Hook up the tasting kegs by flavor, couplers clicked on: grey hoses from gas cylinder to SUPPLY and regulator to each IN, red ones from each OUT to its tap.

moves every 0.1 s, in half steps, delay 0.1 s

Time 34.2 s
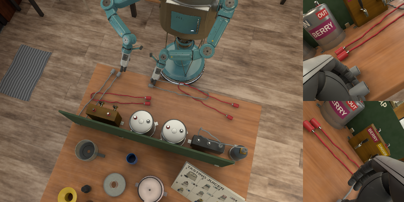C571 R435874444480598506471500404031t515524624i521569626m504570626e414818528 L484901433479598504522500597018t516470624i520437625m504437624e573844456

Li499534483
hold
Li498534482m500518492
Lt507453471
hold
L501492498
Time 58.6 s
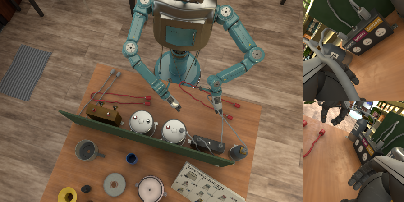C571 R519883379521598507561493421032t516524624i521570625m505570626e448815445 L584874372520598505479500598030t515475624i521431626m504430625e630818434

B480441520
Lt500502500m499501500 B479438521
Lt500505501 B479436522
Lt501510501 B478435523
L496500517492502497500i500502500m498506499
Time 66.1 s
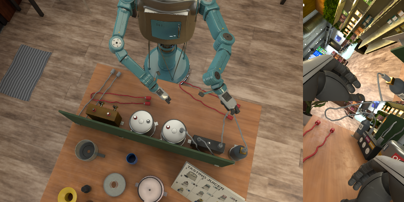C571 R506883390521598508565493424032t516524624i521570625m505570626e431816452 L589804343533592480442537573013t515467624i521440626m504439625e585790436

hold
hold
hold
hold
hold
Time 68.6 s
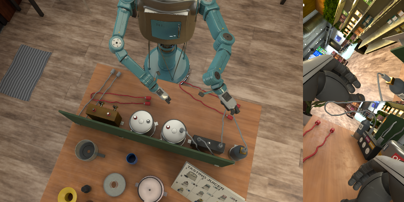C571 R506883390521598508565493424032t516524624i521570625m505570626e431816452 L589804343533592480442537573013t515467624i521440626m504439625e585790436

hold
hold
hold
hold
hold
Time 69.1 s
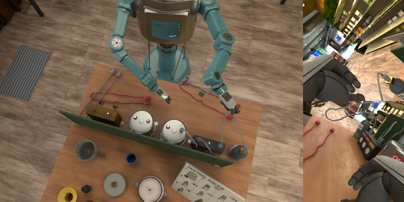C571 R506883390521598508565493424032t516524624i521570625m505570626e431816452 L589804343533592480442537573013t515467624i521440626m504439625e585790436

hold
B500499500
B498495502
B496488504
B493481506
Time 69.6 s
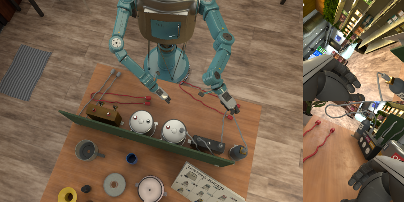C571 R505883391520598508565493424032t516524624i521570625m505570626e429816452 L588804344533592480442537573013t515467624i521440626m504439625e583790437

B491475508
B489469511
B487464513
B485459514
B484453516
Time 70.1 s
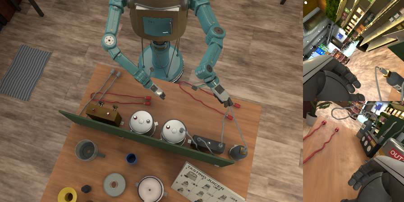C571 R495883398520598509568493427032t516524624i521570625m505570626e419815456 L580804355534592482439537570013t515467624i521440626m504439625e574790446

B483448518
B481445519
B480442520
B479439521
B478436522
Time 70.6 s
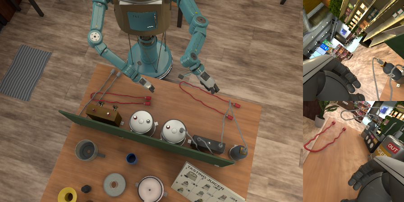C571 R474883413519598510574493433032t516524624i521570625m505570626e392815464 L562804376536592484434537565013t515467624i521440626m504439625e547790468

B478434522
B477433522
B477433523
B477433523
B478434523
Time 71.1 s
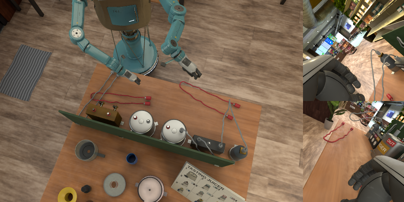C571 R451883425519598512579493439032t516524624i521570625m505570626e368816469 L542804395537592487429537560013t515467624i521440626m504439625e522790484

B478435522
B479437521
B480440521
B481444520
B481448518
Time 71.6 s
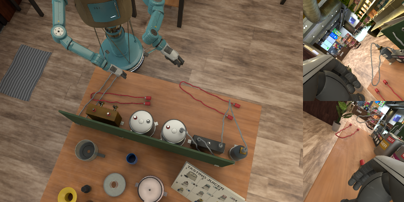C571 R425883436517598514584492446032t516524624i521570625m505570626e335815473 L518804415538592490424537553013t515467624i521440626m504439625e487790503

B483452516
B485456515
B487461513
B488467511
B490473509
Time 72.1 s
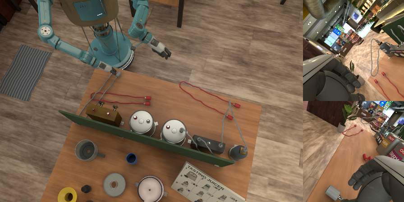C571 R408883442517598515587492451032t516524624i521570625m505570626e316816475 L502804426538592493421537549013t515467624i521440626m504439625e466790512

B492479508
B495485505
B497492503
hold
hold
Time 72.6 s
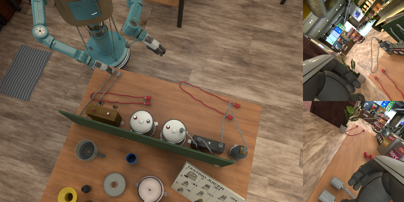C571 R403883444516598515588492452032t516524624i521570625m505570626e311816475 L497804430538592493420537547013t515467624i521440626m504439625e460790515

hold
hold
hold
hold
hold
R507516514500502500500
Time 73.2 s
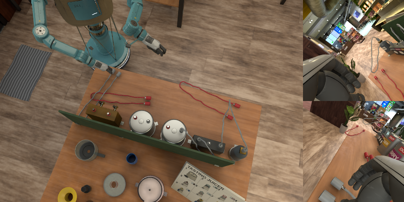C571 R403883444516598515588493452032t516524624i521570625m505570626e311816475 L497804430538592493420537547013t515467624i521440626m504439625e460790515

R514534526
R516548529500504500500
R513554524
R507550514500502500500
R501544502
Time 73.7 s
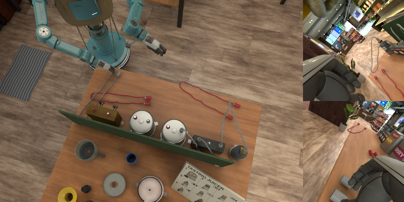C571 R406894450517598515586493450032t516524624i521570625m505570626e315821476 L497804430538592493420537547013t515467624i521440626m504439625e460790515

R500534500
R502524500
R502516499
R505508497
R503504497
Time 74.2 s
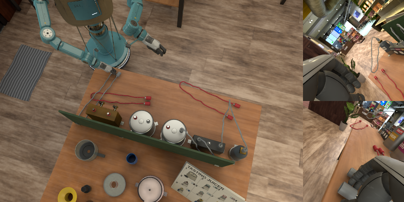C571 R406901450517598515586493450032t516524624i521570625m505570626e316825478 L497804430538592493420537547013t515467624i521440626m504439625e460790515

hold
hold
hold
hold
hold
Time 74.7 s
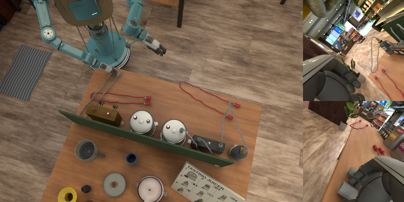C571 R407901450517598514586493450032t516524624i521570625m505570626e317826478 L497804430538592493420537547013t515467624i521440626m504439625e460790515

Rt499505500i500495500m499494500 Lt500505500i500494500m500495500
Lt500509500i500491500m500491500
Rt499505500i500495500m500494500
Rt500504500i500495500m500494500 Lm500496500
Rt500499500i500497500m500499500
Rt502519494i500488496m500493497
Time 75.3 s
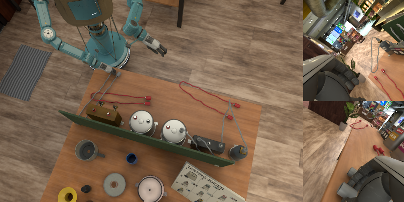C571 R407901450517598514586493450022t515527625i521564626m504564626e317826478 L497804430538592493420537547030t515476624i521431626m504430625e460790515

Rt504539482i499477489m501487493
Rt507550470i499468483m501482491
Rt507548471
Ri500467483
Rt507547472m501482491 L491510502502502500500
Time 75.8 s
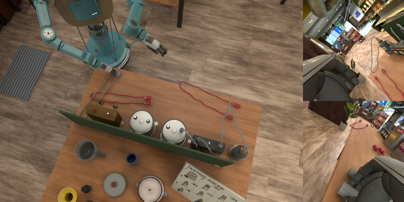C571 R407901450517598514586493450017t516531624i520563625m504563625e317826478 L497804430538592493420537547031t515476624i521431626m504430625e460790515

L474528504503504503500
L455546507505506505500
L440562510507508506500
R498492500 L431570512507508506500
R496476499e494474490 L427574511509508506500
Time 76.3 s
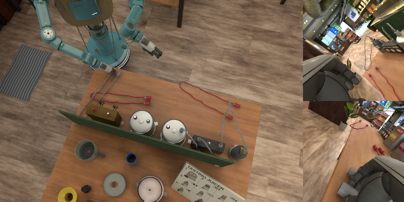C571 R407901450517598515586493450017t516531624i521563625m504563625e317825478 L486815432535593495422532553031t515476624i521431626m504430625e464797517

R487454495495502505500 L429574511509508506500
R474434489487504509500 L429574511509508506500
R460426486482506514500 L429572511508510508500e495530497
R452426484477508519500 L427572511508510508500e493528496
R449430483474508520500 L429572513509508506500
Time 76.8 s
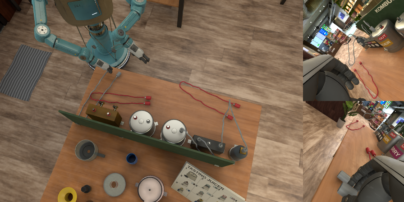C571 R400886447509600504585494448017t516531624i521563625m504563625e310808474 L467835435529596499425524561031t515476624i521431626m504430625e463807517

R445434480472508520500 L429574511509508506500
R444438478472508520500 L430572510509510506500
R441440479474508520500 L429572511509510506500
R439442479474508520500 L429572511508510508500
R439444479472508520500 L429572511508508508500
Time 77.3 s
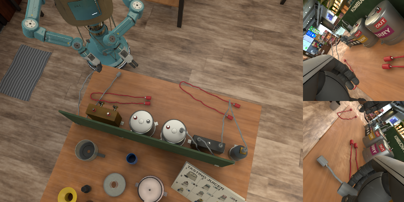C571 R384869440490597479582495443017t516531624i521563625m504563625e300794473 L447855438524597505429515569031t515476624i521431626m504430625e458817514

R438446476472508520500e477450509 L429572511509508506500e469530490
R438448476474508520500 L429574511509510506500
R443454480477506519500 L429572511509510506500
R455464483482506516500 L429572511507510506500
R470476488487504511500 L436566511507508506500
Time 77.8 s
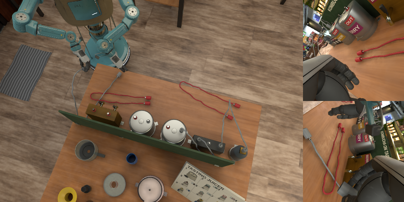C571 R367855434473586458579495439017t516531624i521563625m504563625e294784476 L428874441519598510435505576031t515476624i521431626m504430625e448826512

L451554508505506505500
R498498500 L468534504503504505500
L485514502
hold
hold
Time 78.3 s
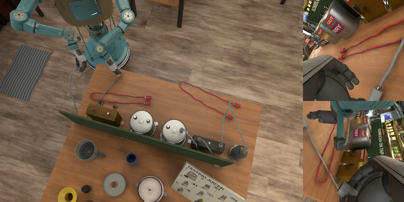C571 R364853433469584455578495438017t516531624i521563625m504563625e293783476 L418884443516598513438500578031t515476624i521431626m504430625e443830512

hold
hold
L505518497500502500500t500502500i500498500m500498500
L510540494500504500500t500504500i500496500m500496500
L510554494500506500500e495514505
Rt505547472 L505554495500506500500
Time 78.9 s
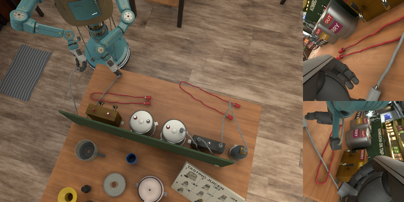C571 R364853433469584455578495438017t516531624i521563625m504563625e293783476 L420890442516598513439500579036t515479624i521428626m504428625e443833513

L502548499
L500540500
L500530500
L500524500
hold
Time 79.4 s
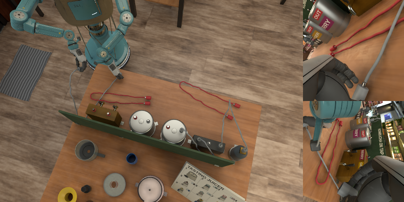C571 R364853433469584455578495438017t515531624i521563625m504563625e294783476 L420901442517598513441500581038t515480624i521427626m504426625e440837514

hold
L500500500
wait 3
Lt500494500i500506500m500505500
hold
Lt500494500i500506500m500505500
Lt500495500i500507500m500505500
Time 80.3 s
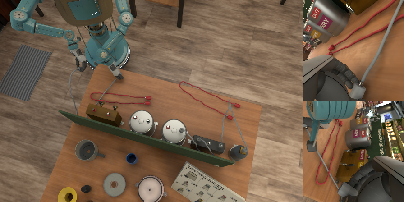C571 R364853433469584455578495438017t515531624i521563625m504563625e294783476 L420902442517598512441500581029t515475624i521432626m504431625e440837514

Lt500496500i500507500m500505500
Lt500501500i500501499m500505500
Lm500505500
Lm500505500
Lm500505500
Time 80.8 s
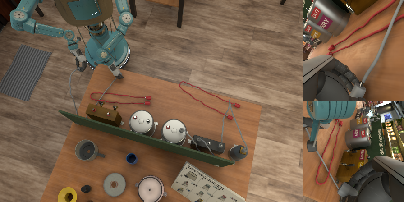C571 R364853433469584455578495438017t515531624i521563625m504563625e294783476 L420901442517598512441500581024t515475625i521434625m504438625e440837514

Lt500498500m500501500
Lt502478494i500512497m501506497
Lt504459483i499524491m501512494
Lt507450471i499532484m501518490
Lt506452472
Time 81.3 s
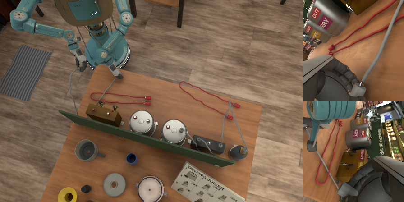C571 R364853433469584455578495438017t515531624i521563625m504563625e294783476 L420902442517598512441500581018t516471624i521436625m504440626e440837514

Lt506452472i499533483m500520489
Rt507547472m501481491 Lm500521489
hold
hold
Lt507457477i499528487m500519490
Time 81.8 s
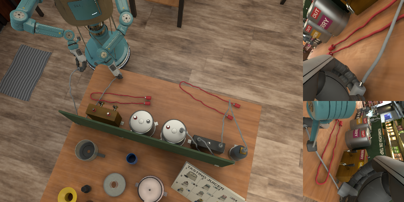C571 R364853433469584455578495438017t515531624i521563625m504563625e294783476 L420902442517598512441500581017t515471624i521437625m505439626e440837514

Lt506462482i499524490m501516492
Lt505464484i499523491
Li502524490m502515493
L501492502
L503476503
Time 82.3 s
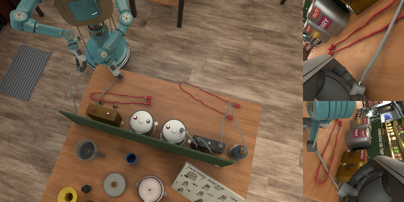C571 R364853433469584455578495438017t515531624i521563625m504563625e294783476 L420901442517598512441500581017t517471624i523437625m504440625e440837514

R505502503500502500500 L510462509497500505500t501462483i495522491
R516508512500506500500 L520452519490502516500t502462483i493520492
R530514522500508502500 L530452530484502523500
R538520528501510502500e554506497 L535456533481502526500t504458479i497524488m501517491e596492552
R542522531501510502500 L537462536481502528500t505455475i499528485m501519490e592492562
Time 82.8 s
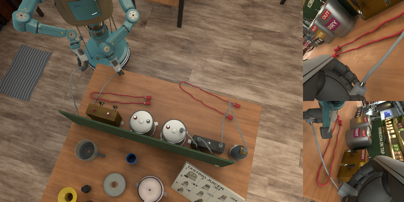C571 R369855436467584457575496434017t515531624i521563625m504563625e301784475 L425891446505600503442500581017t516471624i521437625m504440625e459834522

R543522533501510502500 L538466538480502530500t506451471i500532483m502520489e586494570
R543522533501512502500e552538496 L539470541480500530500m503519490e577494579
R543522533501512502500e550544498 L541474541481502528500m505518491
R541522533501510502500 L539476541483502529500t504452472
R544522531502510500500 L541478541483502529500t504451471i498530484
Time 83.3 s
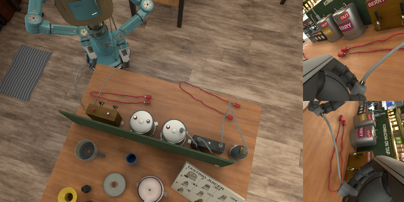C571 R380861445461584462568499427017t515531624i521563625m504563625e316792475 L434882456479597485443500582017t517472624i522439625m510440625e479832543

R540520528502510500500 L538480538482502524500t504452473i498527486
R531516524500508502500 L529484532485502521500t506452473
R519510515500506500500t508547472 L518490519490500514500t506457478i498523489m495519491
R507504506500502500500 L508496508t505463483i499519491m495517492
L502500500500500502500i501520491
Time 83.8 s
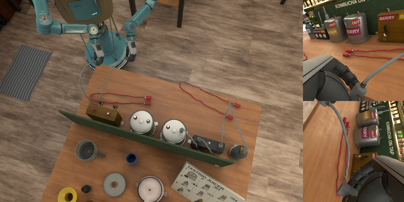C571 R388865451458584466563500422017t515531624i521563625m504563625e326796477 L441878464461588474444500583017t515471624i517438624m505440625e487829558

R500500500 Li502522490m501515493
hold
hold
hold
hold
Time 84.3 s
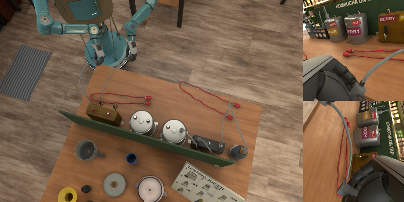C571 R388865451457584465563500422017t516531624i521563625m504563625e326796477 L441878464461588474444500583017t516471624i519437625m504440625e487829558

hold
B500501500
B502505498
B504510496
B505515494
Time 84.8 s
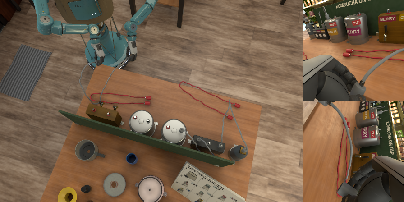C571 R389865451457584466562500422017t516531624i521563625m504563625e327796477 L442878463461588474445500583017t516471624i519437625m504440625e489829557

B507521492
Lt502464483 B509526490
B511531488
B513535486
B515540484
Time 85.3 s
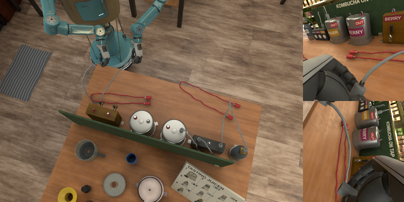C571 R400865448456584468559500419017t516531624i521563625m504563625e339796476 L454878458460588476448500586017t516471624i519437625m504440625e504829549

Lt501463484 B516544482
B517548481
B519552480
B520555479
B521558477
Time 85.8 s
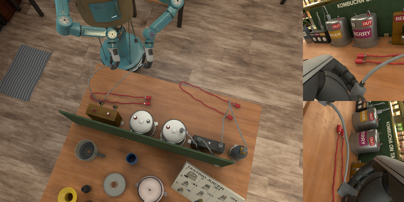C571 R419865441454584471553500415017t516531624i521563625m504563625e360796474 L473878447458588479455500589018t515472624i519438624m504440625e530829535

B522561476
B523563475
B524564474
B525566474
B525567474
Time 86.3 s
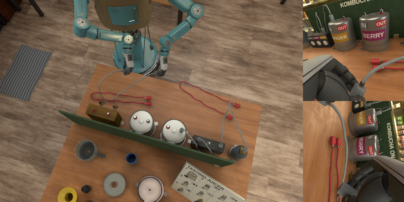C571 R442865430451584476544500410017t516531624i521563625m504563625e387796469 L497878431456588483464500593018t515472624i519438624m504440625e562829513

B525568473
B525568473
B525567473
B525566473
B525566474
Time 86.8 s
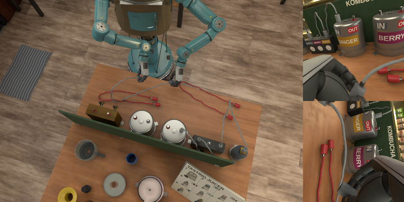C571 R464865418449584480536500407017t516531624i521563625m504563625e410796463 L518878414455588487473500596018t515472624i519438624m504440625e588829492

B524565475
B523562476
B522559476
B521557477
B520554478
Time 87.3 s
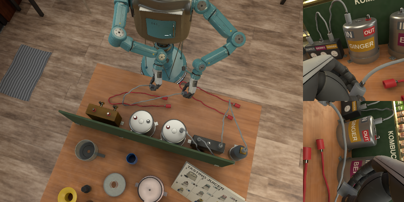C571 R486865402447584486526500403017t516531624i521563625m504563625e440796451 L540878392454588492483500599018t515472624i519438624m504440625e620829459

B518551480
B517547482
B515543483
B514539485
B512534487
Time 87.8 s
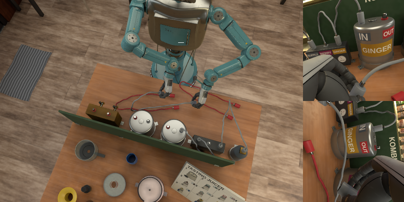C571 R501865390446584490519500402017t516531624i521563625m504563625e458796442 L553878376453588495490500599018t515472624i519438624m504440625e638829438

B510529488
B509524490
Lt501463483i501522491 B507519493
B505514495
B503509496
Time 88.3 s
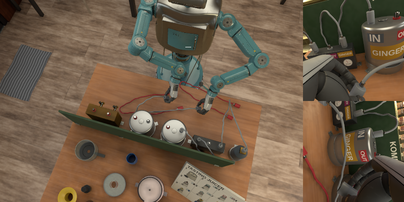C571 R507865384446584491516500401017t516531624i521563625m504563625e466796437 L560878368453588497493500600018t513472624i519438624m504440625e646829427

hold
hold
hold
hold
hold
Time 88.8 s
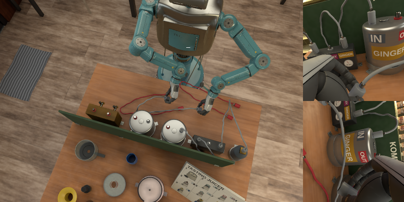C571 R507865383446584492515500401017t516531624i521563625m504563625e467796437 L560878367453588497494500600018t512471624i519438624m504439625e646829426

R493492490496494507500 L505496490497494505500t505463484
R485484477492488515500 L513490481493486510500
R478478467489484520500 L519486473488480516500
R474472462488480524500 L521484467485476519500
R471470458487478527500e490494503 L523484464485474521500
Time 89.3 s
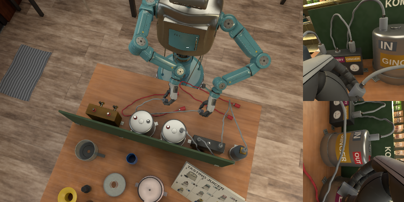C571 R504861378438576481525496403017t516531624i521563625m504563625e467794437 L562875363447584486482505598018t512471624i519438624m504439625e648830428

R471472458485478527500e486506502 L524482462485474521500
R471472458485480527500e480512504 L524484462485474521500
R471472458485478527500e478510504 L523484464485474521500t506463484
R469472459485478527500e474512505 L521484465485474521500
R469472459485478527500e476512505 L521484465485474521500t507461482i501523490m501517492
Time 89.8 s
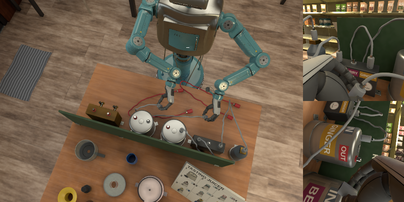C571 R495852364427552457547493412017t516531624i521563625m504563625e461795438 L569870351438567460456513589018t512472624i519438624m504439625e648835432

R469472457485478527500e471512508 L522484462485474521500t508456478i501526488m501519491
R469472457485478527500e473512508 L522484462485474521500t509452474i502529485m501520490
R469472457485478527500e468514512 L521484465485472519500t510451471i501531484m501521489
R469474459487480527500e472514510 L520484463485472521500i499527486m498524487
R473478466488482522500e476514509 L520484461485474521500t512448470i497530484m499523490
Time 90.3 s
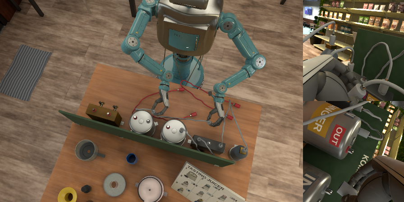C571 R486844352427527437565496424017t517530624i521563625m504562625e454798441 L575865340440548437433513573017t510472624i522441624m502439625e644843433

R480484475491486517500t504547472m500482490e479516508 L520484463485474521500
R490490486e487512506 L520484463485474521500
R497496497499498502500 L518486463485474519500t514447469i497531483m501525488
L516488470488478516500e459536502
L512490478491484513500e462536507
